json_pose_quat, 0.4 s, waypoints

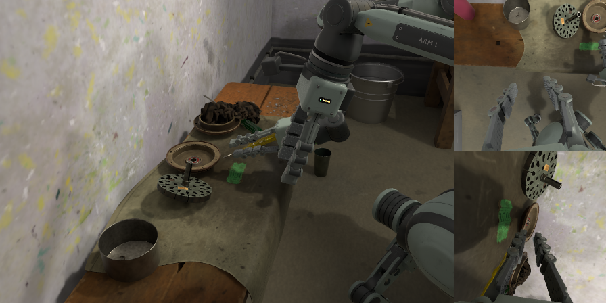R 475 -462 70, 69 -63 -35, 25 -24 94, 18. L 558 -151 235, 23 -15 -96, -51 -86 1, 58. Camera 916 304 614, -40 -75 -53, -88 48 -2
{"right": {"position": [0.475, -0.462, 0.070], "rotation": [0.522, 0.751, 0.330, 0.232], "gripper": 0.018}, "left": {"position": [0.558, -0.151, 0.235], "rotation": [0.043, 0.956, -0.259, 0.131], "gripper": 0.058}}

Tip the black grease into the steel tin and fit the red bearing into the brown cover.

{"right": {"position": [0.458, -0.447, 0.129], "rotation": [0.524, 0.751, 0.330, 0.232], "gripper": 0.058}}
